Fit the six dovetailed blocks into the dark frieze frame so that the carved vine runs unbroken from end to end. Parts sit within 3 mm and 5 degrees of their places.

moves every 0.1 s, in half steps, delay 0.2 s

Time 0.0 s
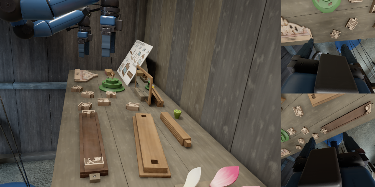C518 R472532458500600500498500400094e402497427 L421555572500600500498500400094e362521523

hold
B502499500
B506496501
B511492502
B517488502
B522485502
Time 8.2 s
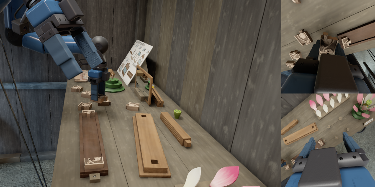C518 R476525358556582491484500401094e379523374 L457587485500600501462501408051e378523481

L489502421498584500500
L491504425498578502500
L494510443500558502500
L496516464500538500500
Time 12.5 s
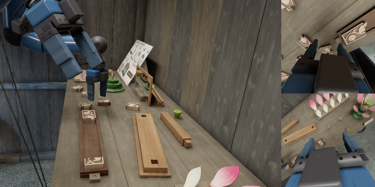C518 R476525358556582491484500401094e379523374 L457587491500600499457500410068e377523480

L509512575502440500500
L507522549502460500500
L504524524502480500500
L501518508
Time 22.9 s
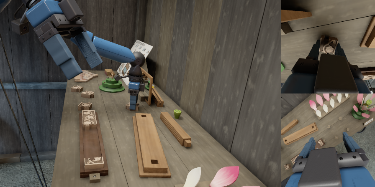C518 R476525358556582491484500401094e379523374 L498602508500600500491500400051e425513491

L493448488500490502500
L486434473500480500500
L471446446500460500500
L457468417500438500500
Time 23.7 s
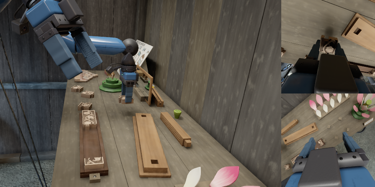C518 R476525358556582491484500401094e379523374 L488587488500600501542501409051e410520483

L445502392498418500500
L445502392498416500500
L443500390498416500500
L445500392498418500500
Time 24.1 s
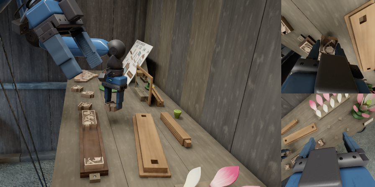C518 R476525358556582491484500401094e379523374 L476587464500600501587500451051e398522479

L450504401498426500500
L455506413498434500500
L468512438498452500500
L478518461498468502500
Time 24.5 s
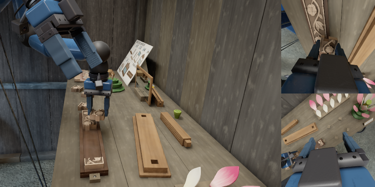C518 R476525358556582491484500401094e379523374 L465587442501600501600499507051e393523477

L489520479500484502500
L499514492
L500508498
L500504500
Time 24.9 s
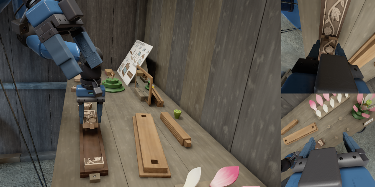C518 R476525358556582491484500401094e379523374 L461591434500600501596500527051e393523475

hold
L500502500
hold
hold
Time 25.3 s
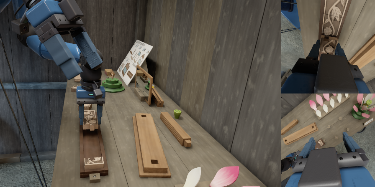C518 R476525358556582491484500401094e379523374 L461592434500600500596500527051e393523475

hold
L500508500
L498518500
L498522500
L500524500
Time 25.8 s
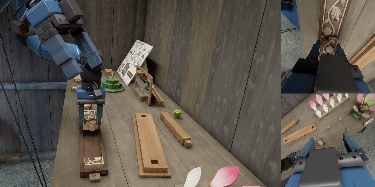C518 R476525358556582491484500401094e379523374 L461593434500600500596500527051e394523475

L500522502
L500518502
L500510500
hold
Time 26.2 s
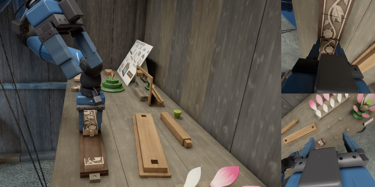C518 R476525358556582491484500401094e379523374 L461598434500600500596500527051e394523475

hold
L500502500500498498517
hold
L500502500500500500500
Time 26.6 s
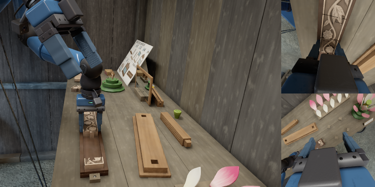C518 R476525358556582491484500401094e379523374 L461599434500600500596500527051e395523475

hold
hold
hold
L500490500
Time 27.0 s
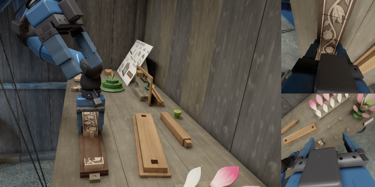C518 R476525358556582491484500401094e379523374 L461599434500600500596500527068e394523475

L498476500
L495458514500502500500
L488444537500506500500
L480450567500510500500
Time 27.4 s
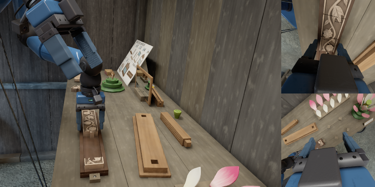C518 R476525358556582491484500401094e379523374 L461596435500600500596500527068e394523475

L470472598500514500500
L464490618500518500500
L460498624502520500500
L460500622502520500500
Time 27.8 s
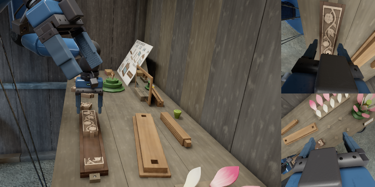C518 R476525358556582491484500401094e379523374 L456587451500600499598500519068e384524481

L462500622502520500500
L464502618502518502500
L465506612502518502500
L472514590502514500500
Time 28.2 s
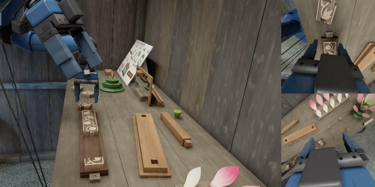C518 R476525358556582491484500401094e379523374 L447587478500600499600500504068e369522483

L482524559502508500500
L490526531502506500500
L497520514
L498512504
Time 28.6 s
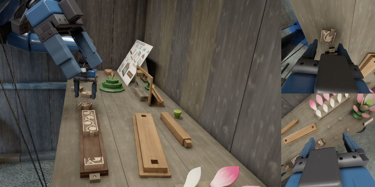C518 R476525358556582491484500401094e379523374 L442591494500600500600500495068e364521477

hold
L500502500
hold
hold
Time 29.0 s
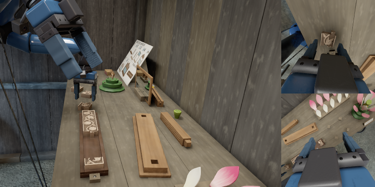C518 R476525358556582491484500401094e379523374 L442593495500600500600500494068e365521477

hold
L498512500
L498526500
L500536500
L498538500
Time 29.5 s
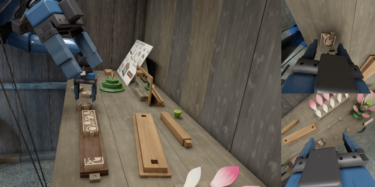C518 R476525358556582491484500401094e379523374 L442594495500600500600500494068e365521477

L498528500
L500514502500498500460
L502504500500498500460
L500500500500500500460
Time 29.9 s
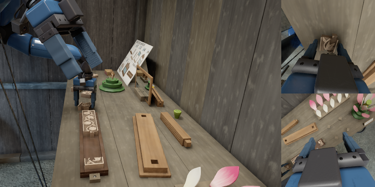C518 R476525358556582491484500401094e379523374 L441601495500600500600500494068e366522477

L500500500500500500460
L500500500500500500460
L500500500500500500490
L500498500500500500490
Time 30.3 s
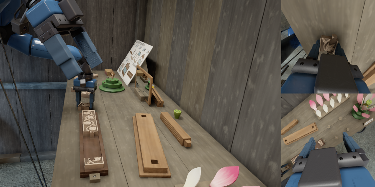C518 R476525358556582491484500401094e379523374 L441602495500600500600500495051e367522477

L500482500500500500490
L500464498500504500500
L503442486500516500500
L508430468500532500500
L516448445500558500500
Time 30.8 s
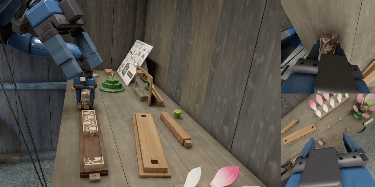C518 R476525358556582491484500401094e379523374 L442598495500600500600500494051e366522477

L523474425500582500500
L527492416498592502500
L528500414498592502500
L528500414498592500500
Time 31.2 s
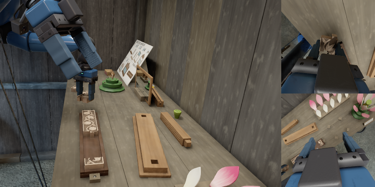C518 R476525358556582491484500401094e379523374 L445587484501600501589500454051e365522481

L528500414498594500500
L528500414500594500500
L526500413500594500500
L525500415498594502500
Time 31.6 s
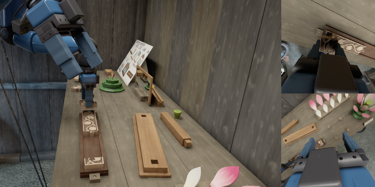C518 R476525358556582491484500401094e379523374 L451587465500600500538500407051e373523484

L527500416498594502500
L528500414500594500500
L528500414500592500500
L525500415500592500500
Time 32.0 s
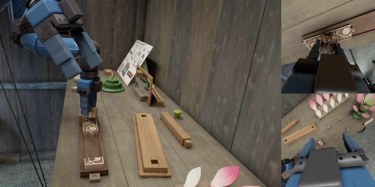C518 R476525358556582491484500401094e379523374 L457587447500600500468500405051e385524481

L523500419498588500500
L520506433498574500500
L515514451500554500500
L508518472500530500500
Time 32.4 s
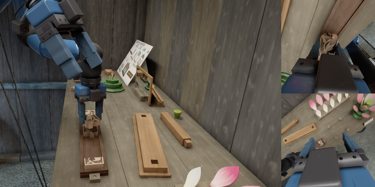C518 R476525358556582491484500401094e379523374 L463587428500600500415500448051e396522473

L503516490498512500500
L500512500
L500506502
L500502500
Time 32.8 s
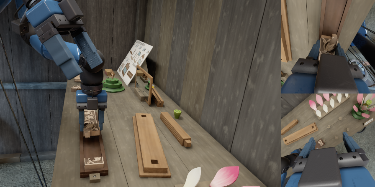C518 R476525358556582491484500401094e379523374 L465591421500600500404500473051e401521468

hold
hold
hold
L498508502
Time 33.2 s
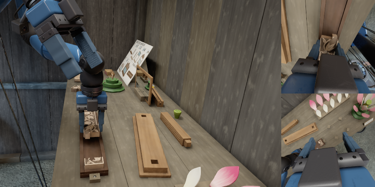C518 R476525358556582491484500401094e379523374 L465592421500600500404500473051e401521468

L498518502
L498522502
L500522500
L500522500
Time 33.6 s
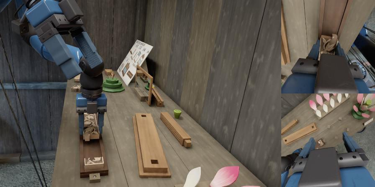C518 R476525358556582491484500401094e379523374 L465595421500600500404500473051e401521468

L500518500
L500510500
hold
L500502502
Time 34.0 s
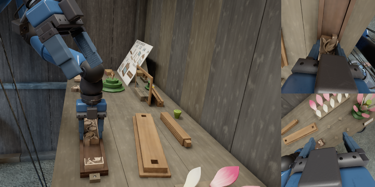C518 R476525358556582491484500401094e379523374 L465599421500600500404500473051e402521468

hold
hold
L498500502
hold
L500498502
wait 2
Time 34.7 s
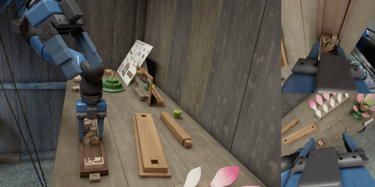C518 R476525358556582491484500401094e379523374 L465599422500600500404500473051e402521468

L500500500
L500500500500500500517
hold
hold
hold
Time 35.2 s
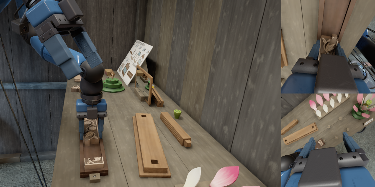C518 R476525358556582491484500401094e379523374 L465599422500600500404500473051e402521468

L500496500
L500484500
L498468506500496500500
L492452528500484500500
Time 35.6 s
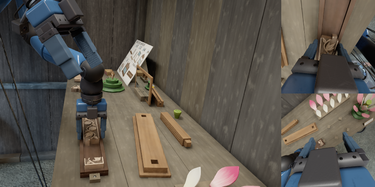C518 R476525358556582491484500401094e379523374 L465598422500600500404500473068e402521468

L488446555500468500500
L480458589500452500500
L475474613500438500500
L472484622502432500500
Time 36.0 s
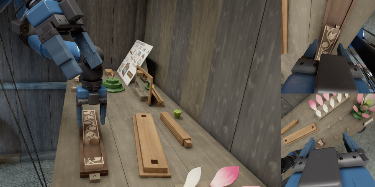C518 R476525358556582491484500401094e379523374 L463588430500600499410500457068e397522472

L472490624502430500500
L472494624500430500500
L470496624500430500500
L468498624502432502500
